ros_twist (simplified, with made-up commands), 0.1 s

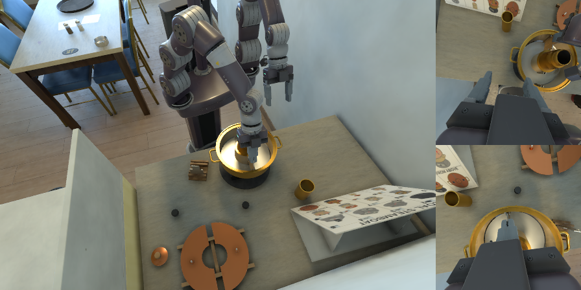R 503 -103 197, 33 -12 -94, -32 -95 0, 2. L 389 93 285, 44 -14 -89, -29 -96 1, 70. Base. Camera 795 -389 877, -50 26 -83, 52 85 -5

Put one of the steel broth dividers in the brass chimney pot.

right_twist: {linear: {x: -0.002, y: 0.002, z: -0.025}, angular: {x: 0.00, y: 0.00, z: 0.00}}
right_gripper: {position: 0.000}
left_twist: {linear: {x: 0.000, y: 0.000, z: 0.000}, angular: {x: 0.00, y: 0.00, z: 0.00}}
left_gripper: {position: 0.070}
cmd_vel: {linear: {x: 0.000, y: 0.000}, angular: {z: 0.00}}
